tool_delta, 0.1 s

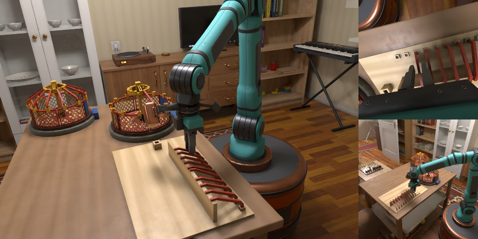R 11 431 746, 0 100 1, 34 0 -94, 18. Base. Camera 489, -2 40 91, 100 6 0

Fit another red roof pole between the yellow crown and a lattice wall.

R500500511500500500500 B500500500
